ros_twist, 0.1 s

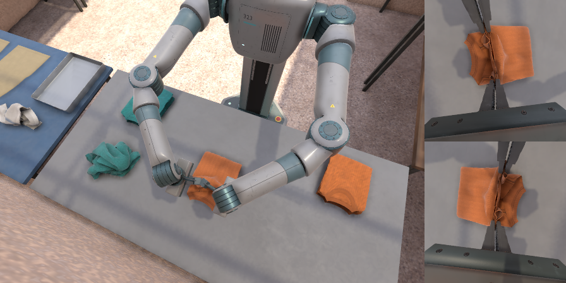R 713 -70 74, -20 9 -98, 98 1 -20, 4. L 712 84 75, -20 -9 -98, -98 2 20, 5. Base. Camera 863 145 979, -35 -21 -91, -39 92 -6

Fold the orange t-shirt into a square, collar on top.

right_twist: {linear: {x: 0.023, y: 0.002, z: -0.056}, angular: {x: -0.01, y: 0.05, z: 0.08}}
right_gripper: {position: 0.006}
left_twist: {linear: {x: 0.027, y: 0.006, z: -0.047}, angular: {x: 0.00, y: 0.06, z: 0.03}}
left_gripper: {position: 0.006}
cmd_vel: {linear: {x: 0.000, y: 0.000}, angular: {z: 0.00}}
